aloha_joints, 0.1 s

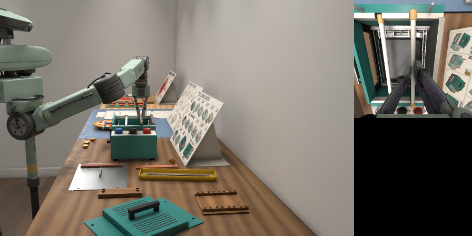R joints -8 113 -79 89 -67 101 -15, 509 428 159, 0 0 -100, 89 45 0, 9. Torso joints 617. Base. Camera 1199 -1028 473, -32 93 -20, 94 33 2
[-0.133, 1.976, -1.371, 1.560, -1.165, 1.760, -0.270, 0.08, 0.617, 0.000, 0.000, 0.000]

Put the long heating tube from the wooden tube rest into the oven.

[-0.125, 1.968, -1.371, 1.567, -1.166, 1.753, -0.270, 0.06, 0.617, 0.000, 0.000, 0.000]
